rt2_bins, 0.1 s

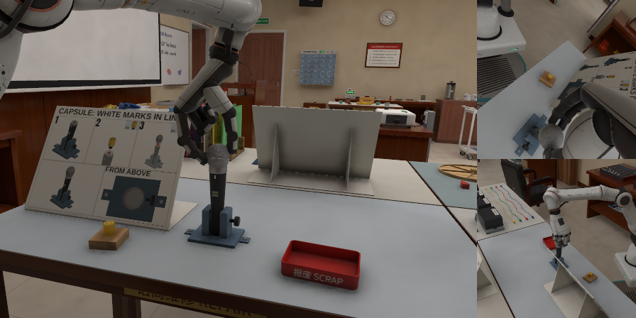R 614 10 202, 17 -30 -94, -45 83 -34, 42, tips 18 31 176, 34 94 179, 7 94 179, -14 61 79, -31 59 72. Camera 40 -477 364, 78 58 -23, 60 -80 3

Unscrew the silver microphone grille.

0 128 128 128 128 127 125 202 126 118 130 129 134 130 128 134 130 128 128 128 128 128 128
